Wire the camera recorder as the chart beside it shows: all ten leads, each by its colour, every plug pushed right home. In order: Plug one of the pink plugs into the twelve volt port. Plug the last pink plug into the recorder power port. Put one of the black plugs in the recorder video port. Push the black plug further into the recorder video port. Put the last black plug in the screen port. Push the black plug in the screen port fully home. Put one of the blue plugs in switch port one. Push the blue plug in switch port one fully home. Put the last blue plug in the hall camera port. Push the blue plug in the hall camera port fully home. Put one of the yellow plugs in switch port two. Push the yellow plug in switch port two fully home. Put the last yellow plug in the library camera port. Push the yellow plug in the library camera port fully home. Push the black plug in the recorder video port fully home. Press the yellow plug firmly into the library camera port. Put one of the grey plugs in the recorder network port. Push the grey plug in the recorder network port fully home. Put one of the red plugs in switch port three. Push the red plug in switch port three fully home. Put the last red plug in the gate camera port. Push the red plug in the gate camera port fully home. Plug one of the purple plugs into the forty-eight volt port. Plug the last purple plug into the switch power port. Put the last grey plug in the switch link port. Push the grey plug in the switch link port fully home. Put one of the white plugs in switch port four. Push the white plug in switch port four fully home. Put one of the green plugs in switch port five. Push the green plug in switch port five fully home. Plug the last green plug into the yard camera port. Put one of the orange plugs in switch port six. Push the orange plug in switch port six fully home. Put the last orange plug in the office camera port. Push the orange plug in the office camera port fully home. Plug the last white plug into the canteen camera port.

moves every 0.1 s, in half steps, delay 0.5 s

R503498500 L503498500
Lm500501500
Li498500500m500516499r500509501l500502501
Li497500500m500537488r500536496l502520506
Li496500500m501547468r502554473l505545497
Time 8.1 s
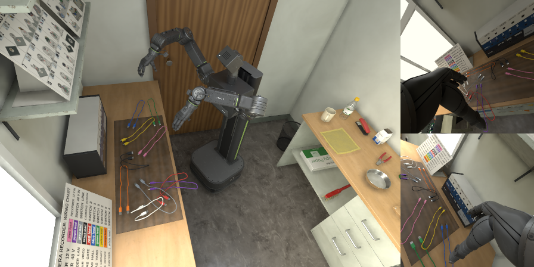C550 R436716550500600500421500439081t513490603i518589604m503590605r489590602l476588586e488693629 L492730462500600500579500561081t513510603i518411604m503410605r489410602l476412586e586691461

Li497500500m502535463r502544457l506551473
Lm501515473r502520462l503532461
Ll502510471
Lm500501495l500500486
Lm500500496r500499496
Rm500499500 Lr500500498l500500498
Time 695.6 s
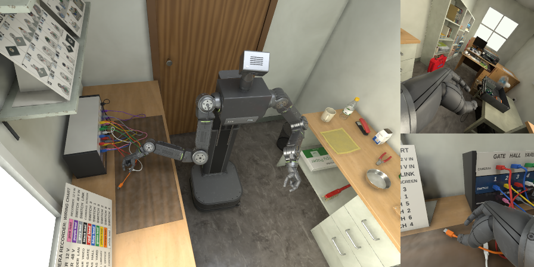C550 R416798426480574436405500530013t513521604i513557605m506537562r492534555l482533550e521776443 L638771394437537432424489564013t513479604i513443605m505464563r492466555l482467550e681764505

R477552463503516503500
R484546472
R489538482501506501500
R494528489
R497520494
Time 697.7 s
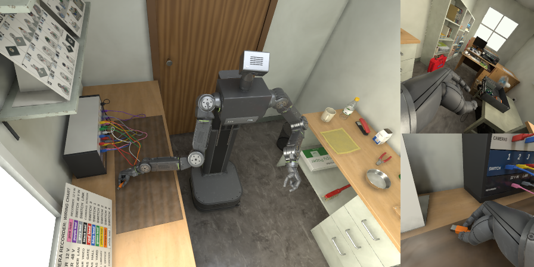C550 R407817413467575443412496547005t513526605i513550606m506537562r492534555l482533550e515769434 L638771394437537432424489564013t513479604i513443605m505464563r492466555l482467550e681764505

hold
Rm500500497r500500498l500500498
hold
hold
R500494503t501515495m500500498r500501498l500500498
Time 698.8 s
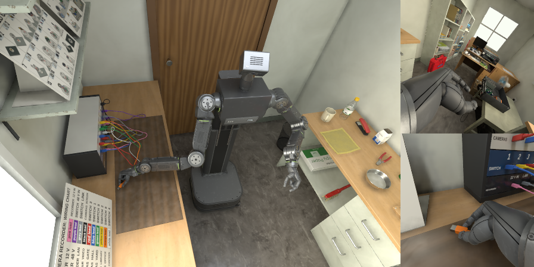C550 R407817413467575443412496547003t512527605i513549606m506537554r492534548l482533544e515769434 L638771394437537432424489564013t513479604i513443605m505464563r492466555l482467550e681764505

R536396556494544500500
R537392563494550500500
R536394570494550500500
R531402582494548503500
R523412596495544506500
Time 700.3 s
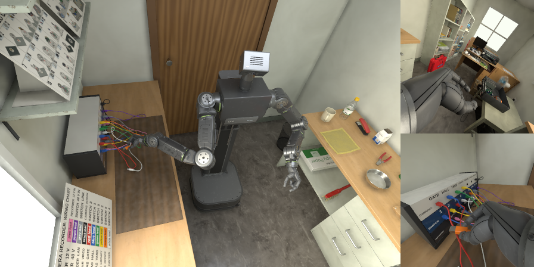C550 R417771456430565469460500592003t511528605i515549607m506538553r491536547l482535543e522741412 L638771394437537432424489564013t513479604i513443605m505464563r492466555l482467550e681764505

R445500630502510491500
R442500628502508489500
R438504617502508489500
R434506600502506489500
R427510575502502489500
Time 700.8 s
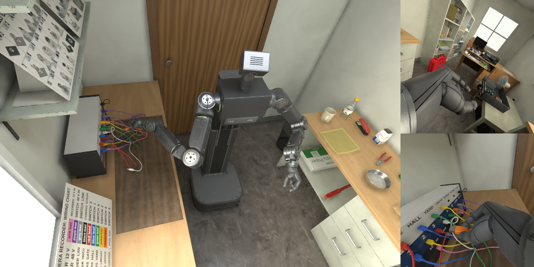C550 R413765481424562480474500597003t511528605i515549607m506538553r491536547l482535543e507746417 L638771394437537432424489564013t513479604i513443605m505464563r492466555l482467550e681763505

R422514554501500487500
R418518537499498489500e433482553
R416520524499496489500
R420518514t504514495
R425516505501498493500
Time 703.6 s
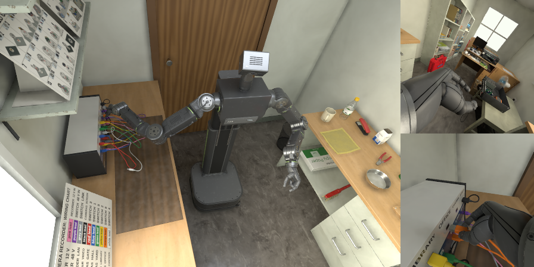C550 R370772510440580490485501599003t513528605i515549607m506538553r491536547l482535543e461738446 L638771394437537432424489564013t513479604i513443605m505464563r492466555l482467550e681764505

R497500500
R496500499
R497500500
hold
hold
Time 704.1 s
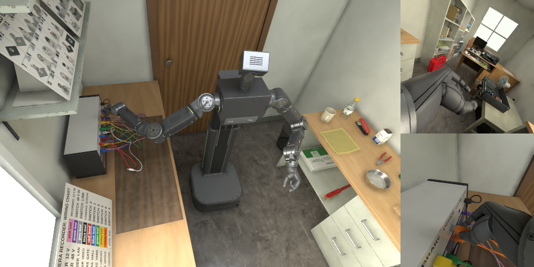C550 R368772510440579490485501599003t513528605i515549607m506538553r491536547l482535543e460737448 L638771394437537432424489564013t513479604i513443605m505464563r492466555l482467550e681764505

hold
hold
R494500500t504522492i503477489m500500501
R491502498t505532484i505467480
R487502494t506534482i507465478
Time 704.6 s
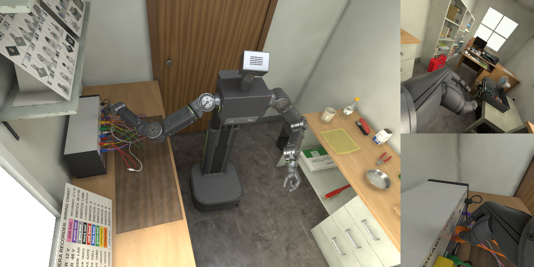C550 R368772510440579490485501599003t512528604i515549607m506538553r491536547l482535543e460737448 L638771394437537432424489564013t513479604i513443605m505464563r492466555l482467550e681764505

R487502491t508535481
R484504491t508534482m500500499
R485504492
R484504488
R482506487
R481506485
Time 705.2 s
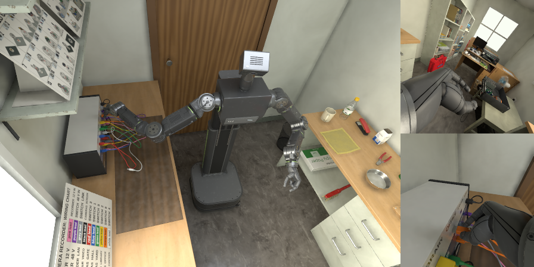C550 R367772509440580490485501599002t510529604i513548606m506538554r491536547l482535543e459737448 L638771394437537432424489564013t513479604i513443605m505464563r492466555l482467550e681764505

R479508487
R481508488t511530484i508463477
hold
Rt510530484
hold
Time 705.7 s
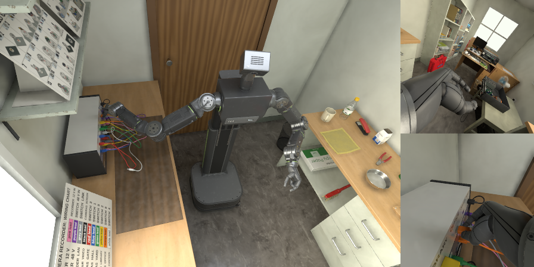C550 R366771509440579490485501599001t508531603i513550606m506538553r491536547l482535543e459736449 L639771394437537432424489564013t513479604i513443605m505464563r492466555l482467550e681764505

hold
hold
R494504497
R500500503t509520492i506471487
R503500503t503507498i502490497
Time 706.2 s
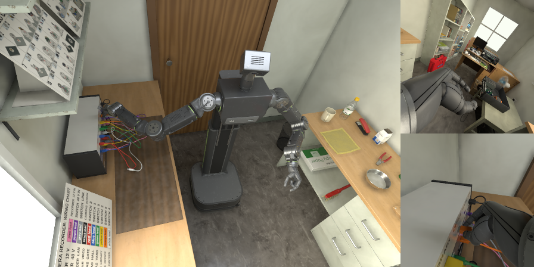C550 R365771508440579490486501599000t505533602i513552607m506538553r491536547l482535543e458736450 L639771394437537432424489564013t513479604i513443605m505464563r492466555l482467550e681764505

Rt499500500i500501500
Rt500500499i500502500
Rt500499500i500501500
Rt501498500i500501500
Rt502494501i500504499m500500501r500499501l500499501
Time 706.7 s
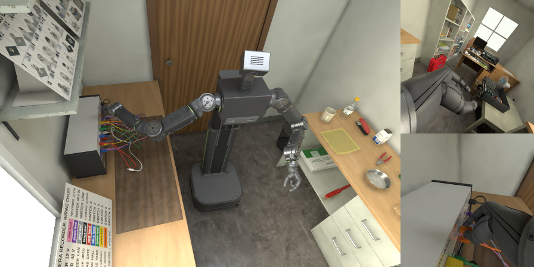C550 R365771508440579490485501599000t505533602i513552607m506538553r491536547l482535543e458736449 L638771394437537432424489564013t513479604i513443605m505464563r492466555l482467550e681764505

Rt505489501i499505498m500500502r500500503l500500502
Rt506492502i500503499m500499506r500499504l500499503
Rt505496501i500500499m499500505
R504498504t503499501m499500505r500498504l501498504
R513500506t502500500i500498500m500500502
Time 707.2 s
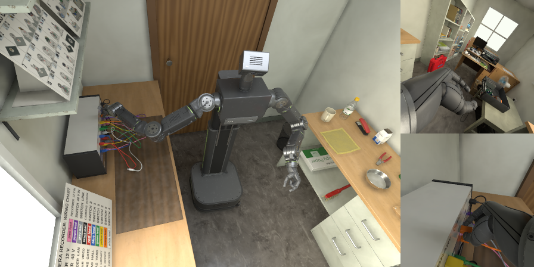C550 R365771508440579490485501599004t505530602i513555607m506538553r491536547l482535543e459736449 L638771394437537432424489564013t513479604i513443605m505464563r492466555l482467550e681764505

R525502511499500501500m500500502r500499503
R533506514t501500500m500500502l500500502
R536506514497500503500
R528506511r500500501
Rm500500501
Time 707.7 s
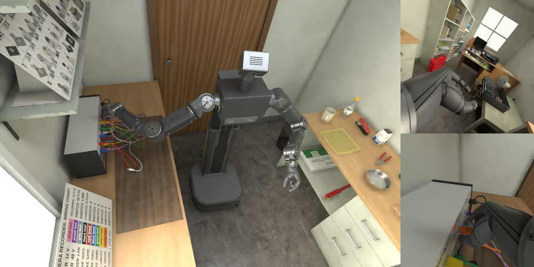C550 R365771508440579490485501599014t511522604i513558605m505537559r492534553l482533548e459736449 L638771394437537432424489564013t513479604i513443605m505464563r492466555l482467550e681764505

hold
Rt500502500i500496500m500499501
Rt500505500i500494500
R501498501i500494500
Rt500504500i501494500
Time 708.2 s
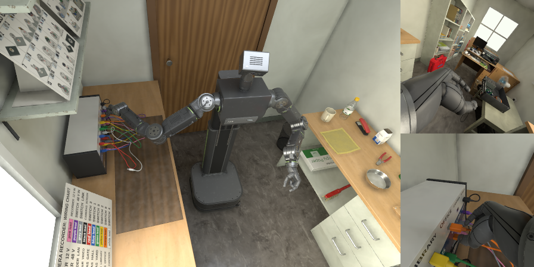C550 R371773510439578489485502599013t512522604i513557606m505537561r492534555l482533550e461738446 L638771394437537432424489564013t513479604i513443605m505464563r492466555l482467550e681764505

Rt500504500i501494500
Rt500504500i501494500
Rt500504500i501493499
Rt500504500i501493499
Rt500504500i501494499
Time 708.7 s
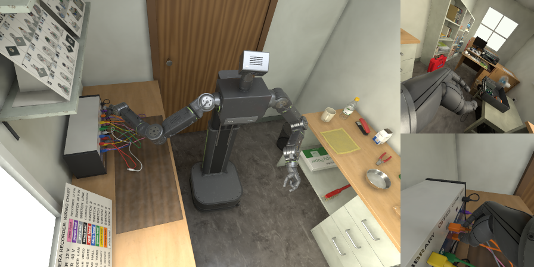C550 R371773510439579489485502599006t512526604i513552606m505536562r492534555l482533550e461738446 L638771394437537432424489564013t513479604i513443605m505464563r492466555l482467550e681764505

R499498499t500505500
R496498496t500506500i501494498
R491500495t500507500
R490500493t501508499i500499500
R488500492t502508499i500496499
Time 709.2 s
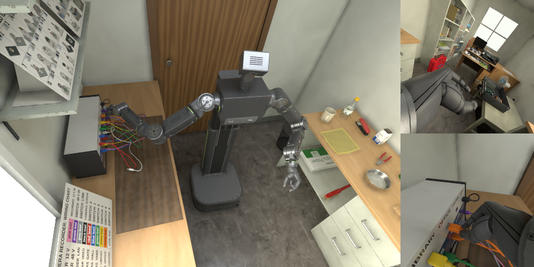C550 R371773510439579489485502599000t513531605i514544606m505536562r492534555l482533550e461738446 L638771394437537432424489564013t513479604i513443605m505464563r492466555l482467550e681764505

R488502492t504511496i502489496m500500499r500500499l500500499
R487504494t504517494i503482493m500500497r500500497l501500498
R487504494t504518493i504480491
Ri503480491m500500497l501500498
Rm500500497r500500498l501500498
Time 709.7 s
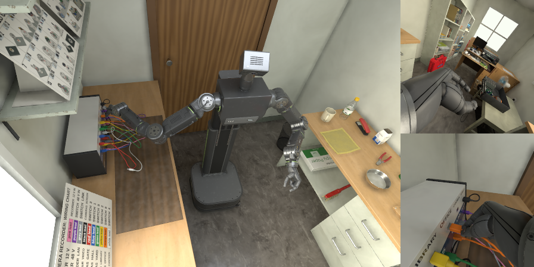C550 R370772510439579489485502599000t510535605i514544606m505536562r492534555l482533550e461737446 L638771394437537432424489564013t513479604i513443605m505464563r492466555l482467550e681764505

R488504495r500500498
Rm500500497r500500498l500500498
hold
Rm500500497r500500498l500500498
hold
